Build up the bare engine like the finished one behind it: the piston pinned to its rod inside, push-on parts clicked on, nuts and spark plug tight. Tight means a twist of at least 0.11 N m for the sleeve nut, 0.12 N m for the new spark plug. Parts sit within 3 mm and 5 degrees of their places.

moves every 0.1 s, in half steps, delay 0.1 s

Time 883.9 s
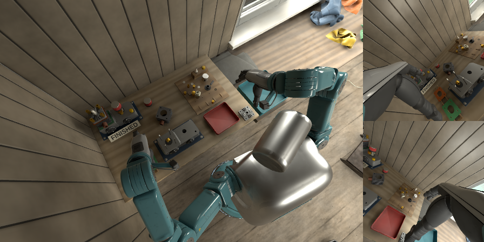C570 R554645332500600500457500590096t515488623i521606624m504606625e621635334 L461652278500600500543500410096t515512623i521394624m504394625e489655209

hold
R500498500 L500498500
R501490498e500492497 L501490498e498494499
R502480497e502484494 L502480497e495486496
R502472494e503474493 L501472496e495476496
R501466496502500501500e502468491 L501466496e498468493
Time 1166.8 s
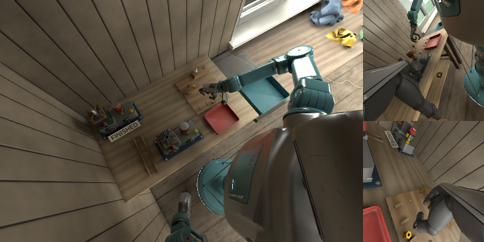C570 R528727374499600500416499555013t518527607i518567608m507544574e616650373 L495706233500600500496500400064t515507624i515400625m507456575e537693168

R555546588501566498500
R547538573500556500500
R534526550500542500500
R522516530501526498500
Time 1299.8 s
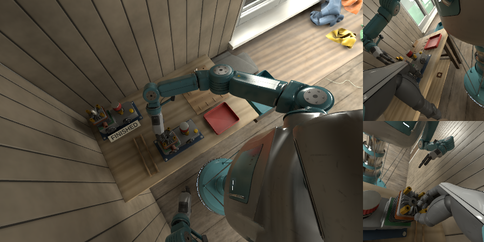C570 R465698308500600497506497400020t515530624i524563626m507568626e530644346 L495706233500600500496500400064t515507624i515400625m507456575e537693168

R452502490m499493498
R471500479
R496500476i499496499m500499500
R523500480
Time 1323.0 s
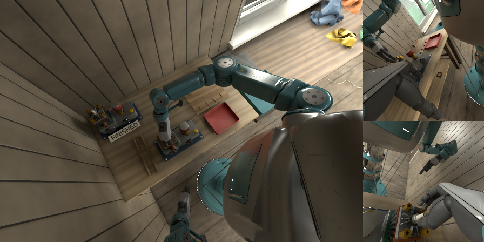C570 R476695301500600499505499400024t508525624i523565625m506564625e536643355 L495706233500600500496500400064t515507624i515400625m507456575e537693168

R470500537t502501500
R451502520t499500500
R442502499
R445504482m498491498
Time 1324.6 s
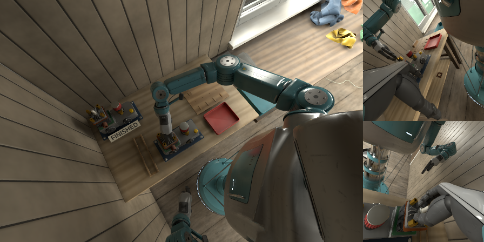C570 R476695308502600498506497400023t517529625i524565626m508570626e535642354 L496706233500600500496500400064t515507624i515400625m507456575e537693168

R465502464t499500500m499494499
R495504458i498495499m500499500
R528500461i500499500
R547498479e527502537
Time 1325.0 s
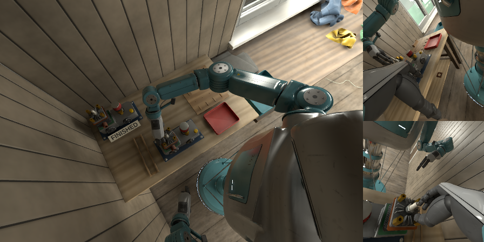C570 R467695301501600498505498400021t515529625i524565626m506564625e529642347 L495706233500600500496500400064t515507624i515400625m507456575e537693168

R552500503e535500546
R548500523e536500544
R534500540t513504500e529500534
R505500545t509505499
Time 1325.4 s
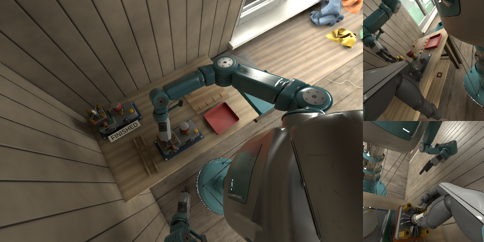C570 R476695301500600499505499400024t509525625i524565626m506565625e535642355 L495706233500600500496500400064t515507624i515400625m507456575e537693168

R470502537t502501500
R451502520t499500500
R442498499t498499500
R445502482m498491498
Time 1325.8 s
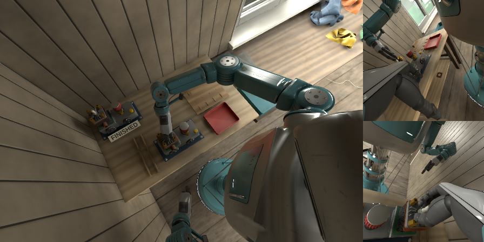C570 R476695308502600498506497400022t517529624i524565626m508569626e535642354 L496706233500600500496500400064t515507624i515400625m507456575e537693168

R466502463i498499499m499493498
R494502457i498495498m500498499
R527500460i499499499m500501500
R546500481e527502537
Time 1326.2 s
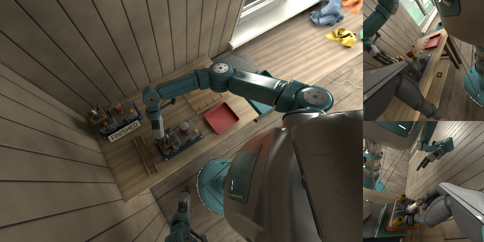C570 R467695303501600498505498400020t515529624i524565625m506564625e529642347 L495706233500600500496500400064t515507624i515400625m507456575e537693168

R552500506
R548500523t506502501
R536500539t514503501
R506498543t510504500
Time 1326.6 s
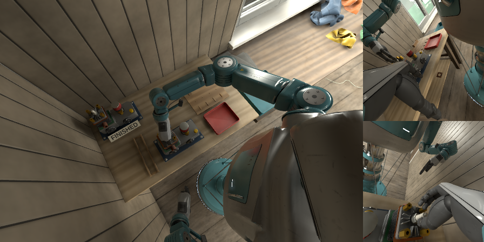C570 R476695301500600499505499400024t509525624i523565625m506565625e535642355 L495706233500600500496500400064t515507624i515400625m507456575e537693168

R470500537t502501500
R451502520t499500500
R442500499t498500500
R445502482m498491498
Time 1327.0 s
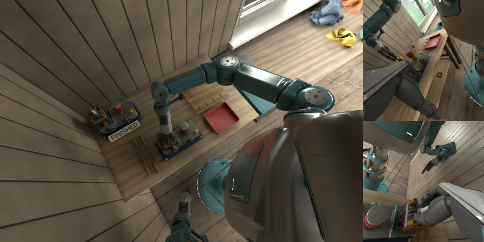C570 R474694308501600497506497400025t517529624i523565625m508573627e535642354 L496706232500600500496500400064t515507624i515400625m507456575e537693168

R465502464i499499500m499493498
R494504457m500498500
R528500461e512500517
R540498476m500501500e519500531
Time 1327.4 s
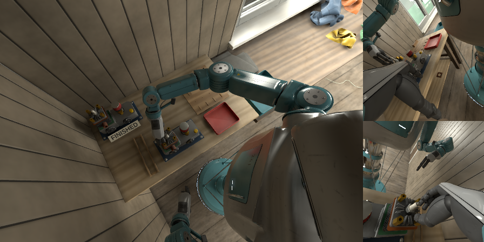C570 R467695301501600498505498400020t516529624i524565625m506564625e529642347 L495706233500600500496500400064t515507624i515400625m507456575e537693168

R524498489m500501500e512498520
hold
R508500496t508504500
Rt510505500
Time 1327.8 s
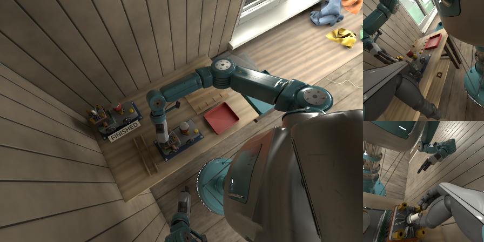C570 R472695298500600498505498400024t509526624i524565625m506565625e532642351 L495706233500600500496500400064t515507624i515400625m507456575e537693169

Rt511505499
R507502501t513506499
R524502509t514506499
R543500519t515506499
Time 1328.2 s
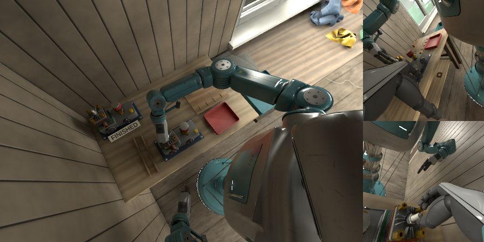C570 R472695298500600498505498400023t509527624i524565625m506565625e532642351 L495706233500600500496500400064t515507624i515400625m507456575e537693168

R544500535t518506500
R529500544t522507500
R486500543t502502500
R458502530t493498500
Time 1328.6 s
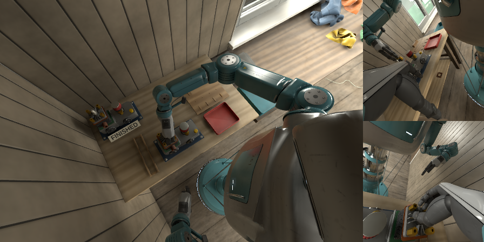C570 R478695304500600498505498400019t521531624i524565625m506565625e537642357 L495706233500600500496500400064t515507624i515400625m507456575e537693168

R448500507t491497501
R441500491m498495499
R458504472m498491498
R475502457t499499500
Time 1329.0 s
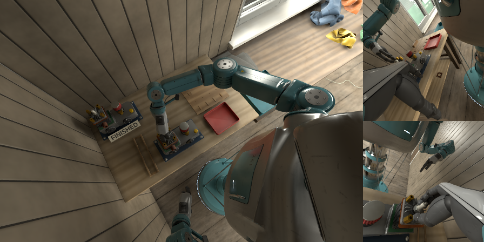C570 R472694307502600498506498400022t517530624i525566625m507569626e532642350 L496706232500600500496500400064t515507624i515400625m507456575e537693168

R512502456m500499500
R541498468m501501500e520500529
R551500494
R552500516
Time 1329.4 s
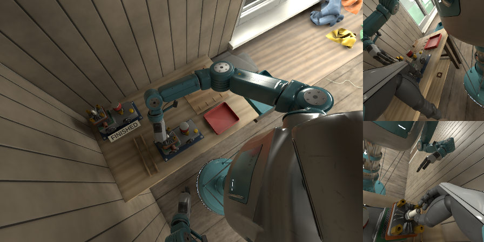C570 R470695299500600499505499400022t513528624i524565625m506564625e531642350 L495706232500600500496500400064t515507624i515400625m507456575e537693168

R542502534t510503500
R525500543t515505500
R486498543t505503500
R458500530t500501500
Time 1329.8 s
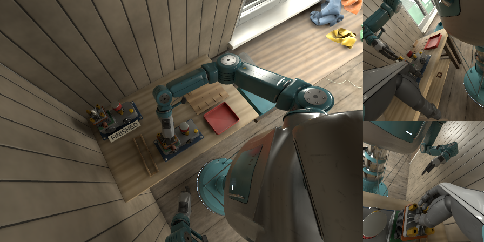C570 R478695305500600498505498400021t516528624i524565625m507565625e537642357 L496706233500600500496500400064t515507624i515400625m507456575e537693168

R448500507t498500500
R439500490
R456504472m497490497
R475502457m499496499
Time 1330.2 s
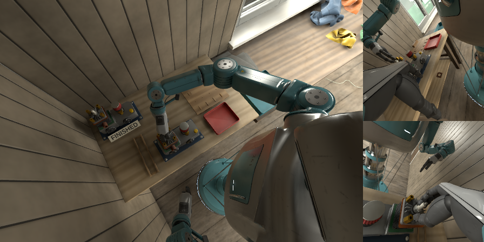C570 R471695307502600498506497400023t516529624i526568626m507567626e532642350 L496706232500600500496500400064t515507624i515400625m507456575e537693168

R514502457m500499500e502498504
R541498468
R551498494m500501500
R551500513m500501500
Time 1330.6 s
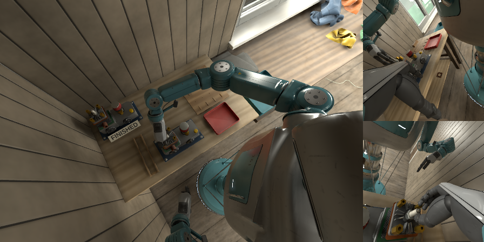C570 R470695299500600499505499400022t513528624i524565625m506564625e531641350 L495706232500600500496500400064t515507624i515400625m507456575e537693168

R541502532t510503500
R523500542t514506500
R486498543t504502500
R459502532t500500501
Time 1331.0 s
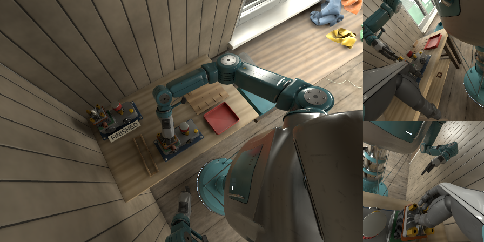C570 R478695305500600498505498400021t516529624i524565625m506565625e537642357 L496706233500600500496500400064t515507624i515400625m507456575e537693168

R448500507
R441502491t498500500m498495499
R458504472m498491498
R477500458
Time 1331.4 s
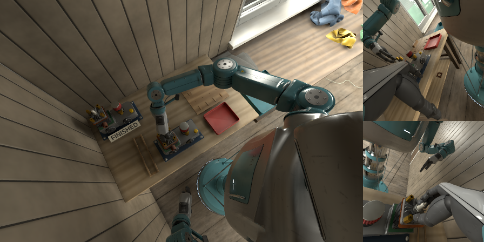C570 R470695307502600497506497400024t516529625i526569626m507567626e532642350 L496706232500600500496500400064t515507624i515400625m507456575e537693168

R514500457m500499500e502498504
R541500468m500501500e519500528
R550500492e532502543
R551500513
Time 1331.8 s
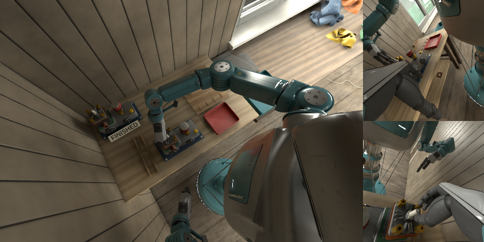C570 R471695299500600499505499400022t512528624i524565625m506564625e531642350 L495706232500600500496500400064t515507624i515400625m507456575e537693168

R541500532t510503500
R523500544t515506500
R486500543t505503500
R459502532t500501500
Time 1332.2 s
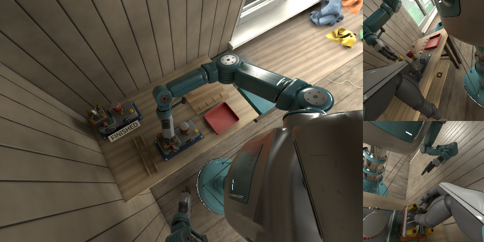C570 R478695305500600498505498400021t515528624i524565625m506565625e537642357 L496706233500600500496500400064t515507624i515400625m507456575e537693168

R448500507t498499500
R441502491t498499500
R458504472m499491498
R475500457m500497499
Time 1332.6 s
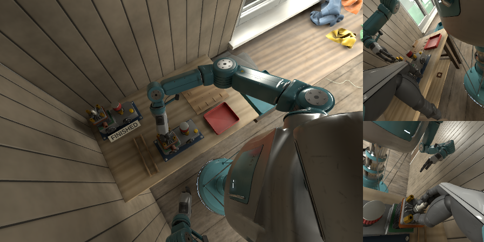C570 R471695307502600497506497400024t516529624i526568626m506567626e532642351 L496706232500600500496500400064t515507624i515400625m507456575e537693168

R512500456m500499500e503500502
R539498467m500501500e519500528
R551500494e532502543
R552502516e538504546
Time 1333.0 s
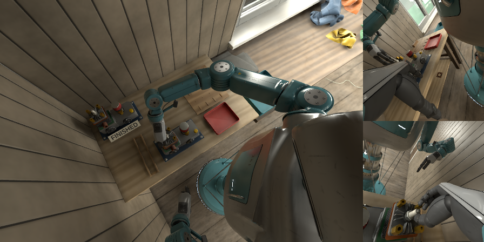C570 R470695299500600499505499400022t513527624i524565625m506564625e531642350 L495706232500600500496500400064t515507624i515400625m507456575e537693168

R541500532t510503500e533500539
R523498542t513506500
R486500543t504502500
R459502532t500501500
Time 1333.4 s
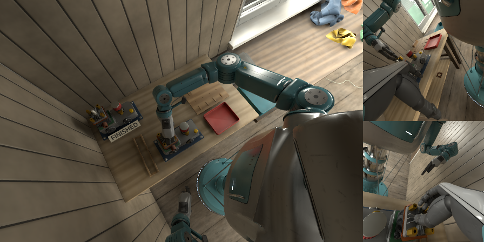C570 R478695305500600498505498400021t516528624i524565625m506565625e537642357 L496706233500600500496500400064t515507624i515400625m507456575e537693168

R448500507t498500500
R436502490
R456504472m498490498
R475500457
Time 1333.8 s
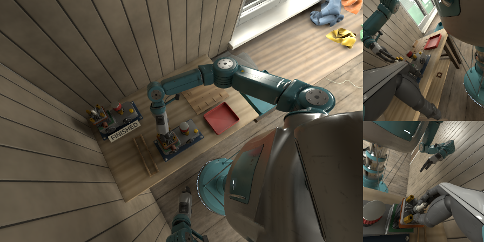C570 R471695307502600498506498400023t515529624i526568626m506567626e532641350 L496706232500600500496500400064t515507624i515400625m507456575e537693168

R512500456m500499500
R539498467
R551500494m501501500e532500543
R552502516
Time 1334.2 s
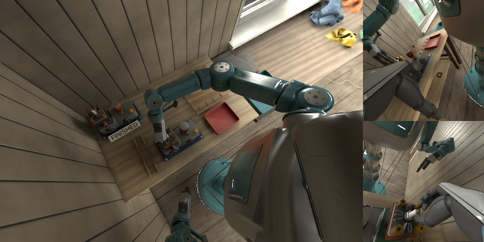C570 R470695299500600498505498400021t513528624i524565625m506564625e531642350 L495706232500600500496500400064t515507624i515400625m507456575e537693168

R542500534t510502501m500501500
R525500543t516505501
R486498543t505502500
R459502532t500501500
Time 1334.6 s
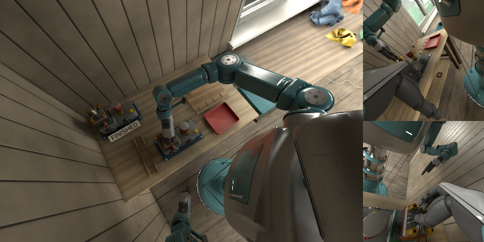C570 R478694305500600498505498400021t516528625i524565625m506565625e537642357 L496706233500600500496500400064t515507624i515400625m507456575e537693168

R448500507t498500500
R438502488m498496500
R450504470m497490498
R473500458
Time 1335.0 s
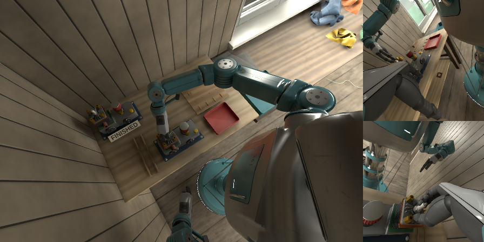C570 R471695307502600498506498400023t516529625i526568626m507568626e532642350 L496706232500600500496500400064t515507624i515400625m507456575e537693168

R514500457m500499500e502498504
R539498467m500501500
R534498483
R518500494
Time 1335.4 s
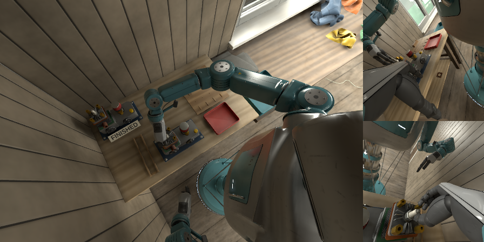C570 R470695299500600499505499400022t513528625i524565625m506564625e531641350 L495706232500600500496500400064t515507624i515400625m507456575e537693168

Rt507503500
Rt509505500
Rt511506499
R514502501t512507499
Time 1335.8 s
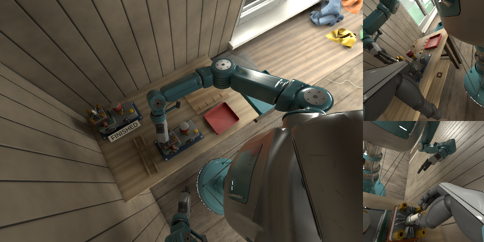C570 R472695299500600498505498400025t508525625i524565625m506565625e532641351 L495706233500600500496500400064t515507624i515400625m507456575e537693168

R532500511t513508499
R544500525t515508499
R536500539t519509499
R505500545t509506499
